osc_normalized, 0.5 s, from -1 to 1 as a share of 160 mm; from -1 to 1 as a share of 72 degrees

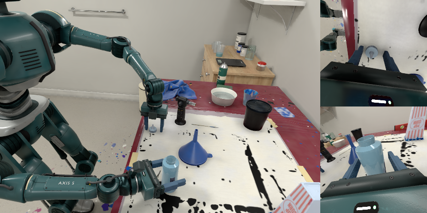R 644 -236 67, 87 48 -9, 48 -88 0, 80. L 541 48 15, -1 -1 -100, 100 -9 -1, 58. Camera 630 -686 580, -7 85 -52, 99 10 3

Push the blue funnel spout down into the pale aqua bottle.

[-0.203, -0.125, 0.280, -0.003, -0.008, -0.033, -0.45, -0.118, 0.044, 0.376, 0.000, 0.000, 0.000, -0.06]
